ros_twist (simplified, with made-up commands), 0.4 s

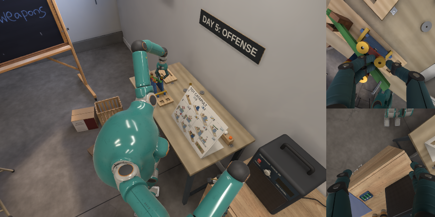R 453 -239 339, 0 0 -100, 0 100 0, 126, tips 0 -75 146, 12 74 147, -12 74 147. L 70 699 178, -4 1 -100, 96 -26 -4, 22, tips 0 20 145, 12 -20 147, -12 -19 146. Base. Camera 242 -544 1204, -9 66 -75, 99 12 -1

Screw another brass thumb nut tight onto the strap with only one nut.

right_twist: {linear: {x: 0.000, y: 0.000, z: 0.000}, angular: {x: 0.00, y: 0.00, z: 0.00}}
right_gripper: {position: 0.126}
right_thumb: {thumb_x: 0.000, thumb_y: 0.000, thumb_z: 0.000}
right_index: {index_x: 0.000, index_y: 0.000, index_z: 0.000}
right_middle: {middle_x: 0.000, middle_y: 0.000, middle_z: 0.000}
left_twist: {linear: {x: -0.003, y: -0.003, z: -0.002}, angular: {x: -0.02, y: 0.00, z: -2.10}}
left_gripper: {position: 0.003}
left_thumb: {thumb_x: 0.000, thumb_y: -0.015, thumb_z: -0.005}
left_index: {index_x: 0.000, index_y: 0.014, index_z: -0.004}
left_middle: {middle_x: 0.000, middle_y: 0.013, middle_z: -0.002}
cmd_vel: {linear: {x: 0.000, y: 0.000}, angular: {z: 0.000}}
